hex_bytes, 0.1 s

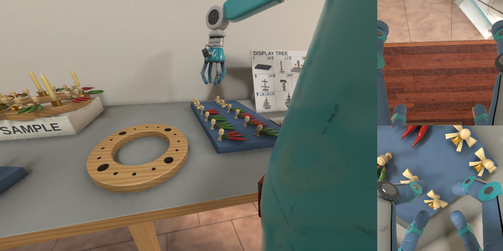R 107 94 581, 1 100 -1, -21 1 98, 40, tips 0 -27 123, 26 0 123, 0 26 123, -26 0 123. L -390 -103 -230, 0 100 0, 61 0 80, 126, tips 0 73 123, 73 0 123, 0 -73 123, -73 0 123. Base. Head -53 29. Camera 235, 0 48 88, 100 0 0

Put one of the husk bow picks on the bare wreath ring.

76589E87B7FB8008D8AF5800800800800800800800800800800800800800800800800800800000800800800800800800800800800800800800800800800800800
